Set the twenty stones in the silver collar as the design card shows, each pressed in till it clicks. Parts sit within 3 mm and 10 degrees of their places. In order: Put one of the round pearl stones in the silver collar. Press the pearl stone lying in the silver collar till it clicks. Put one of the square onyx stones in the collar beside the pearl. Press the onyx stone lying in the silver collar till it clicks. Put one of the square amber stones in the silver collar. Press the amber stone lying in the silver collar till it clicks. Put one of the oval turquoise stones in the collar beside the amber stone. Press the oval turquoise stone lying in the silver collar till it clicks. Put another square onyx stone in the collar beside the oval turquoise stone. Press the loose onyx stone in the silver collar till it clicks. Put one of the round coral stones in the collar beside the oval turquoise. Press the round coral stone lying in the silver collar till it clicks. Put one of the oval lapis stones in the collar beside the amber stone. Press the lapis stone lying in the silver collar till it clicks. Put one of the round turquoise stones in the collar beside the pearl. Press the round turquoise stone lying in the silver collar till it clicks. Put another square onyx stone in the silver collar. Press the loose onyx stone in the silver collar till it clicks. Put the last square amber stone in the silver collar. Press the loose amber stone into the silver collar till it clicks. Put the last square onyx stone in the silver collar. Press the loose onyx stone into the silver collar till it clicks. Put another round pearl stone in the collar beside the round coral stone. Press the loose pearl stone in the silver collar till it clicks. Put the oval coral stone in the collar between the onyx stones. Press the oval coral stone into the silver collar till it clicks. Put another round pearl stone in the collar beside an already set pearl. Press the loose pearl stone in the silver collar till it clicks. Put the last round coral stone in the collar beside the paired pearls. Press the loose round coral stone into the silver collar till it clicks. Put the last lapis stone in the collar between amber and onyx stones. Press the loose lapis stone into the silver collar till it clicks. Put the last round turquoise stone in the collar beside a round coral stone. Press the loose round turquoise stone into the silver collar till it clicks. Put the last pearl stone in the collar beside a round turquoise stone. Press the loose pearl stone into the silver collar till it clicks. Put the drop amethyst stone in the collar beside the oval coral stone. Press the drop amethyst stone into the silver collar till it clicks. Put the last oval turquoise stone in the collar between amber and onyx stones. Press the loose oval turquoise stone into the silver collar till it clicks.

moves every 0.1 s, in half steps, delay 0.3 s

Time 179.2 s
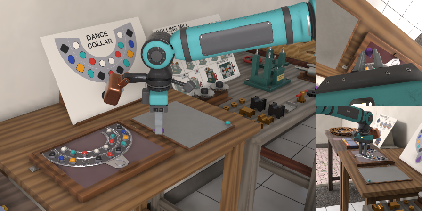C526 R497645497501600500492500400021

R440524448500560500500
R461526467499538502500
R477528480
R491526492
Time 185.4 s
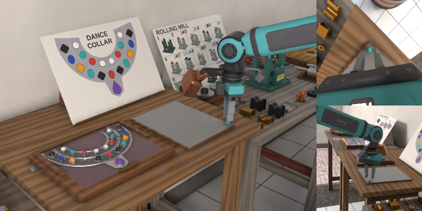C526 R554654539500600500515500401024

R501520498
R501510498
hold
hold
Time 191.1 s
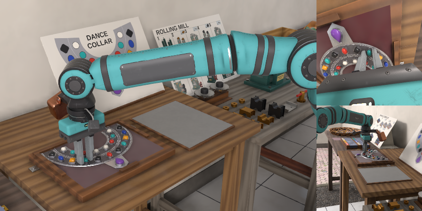C526 R450656477500600500427500431018

hold
R502496501500500500482
hold
hold
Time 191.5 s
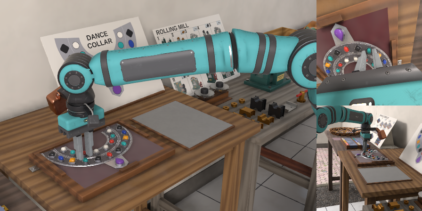C526 R450652477500600500427500431018

hold
R503498499
R503508499
R503518499
R502524501
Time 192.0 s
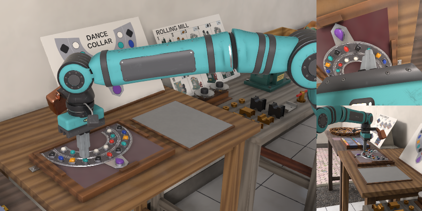C526 R450652477500600500427500431000

R502522501
R502520501
hold
hold
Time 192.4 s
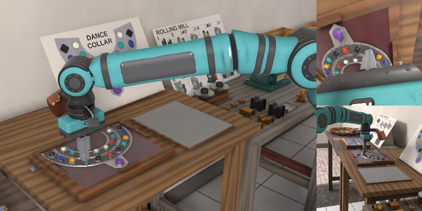C526 R450654477500600500427500431000

R502498501
R502474501500500500540
R506454501500500500540
R513434501500500500540
R528420500500500500540
R539414499500500500528
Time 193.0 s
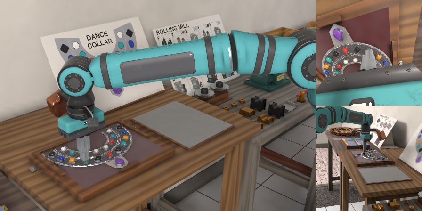C526 R450654477500600500427500431002

R557412500
R572418502
R582434501
R584444502
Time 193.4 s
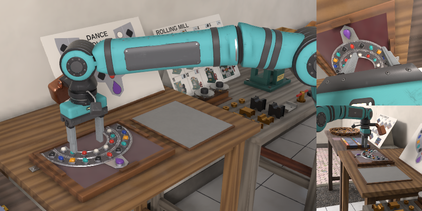C526 R453642477500600500427500431070

R572454499
R555462501
R532476500
hold
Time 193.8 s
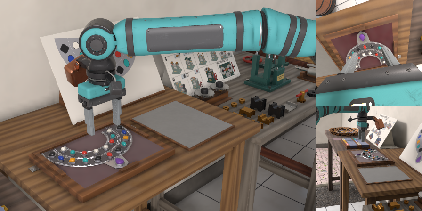C526 R466630477500600500427500431070

hold
hold
hold
hold
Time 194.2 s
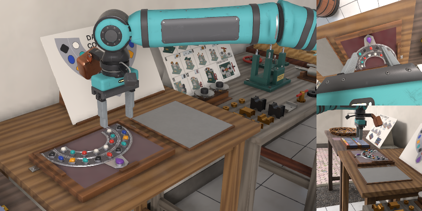C526 R473626477500600500427500431070

R503494502
R505494503
hold
hold
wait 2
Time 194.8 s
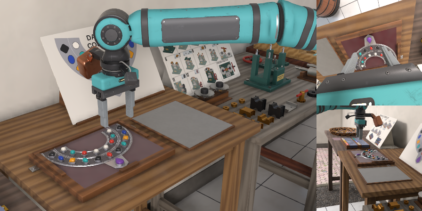C526 R473625477500600500427500431070

hold
hold
hold
hold
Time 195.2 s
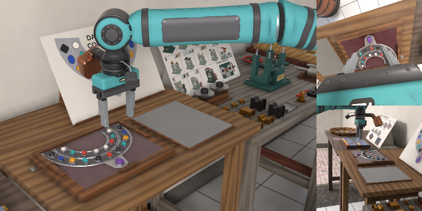C526 R473625477500600500427500431070

hold
hold
hold
hold
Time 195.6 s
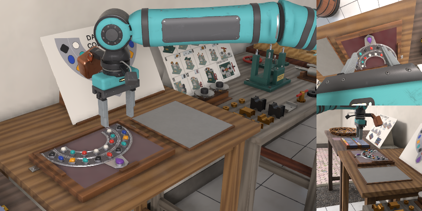C526 R473625477500600500427500431070

done
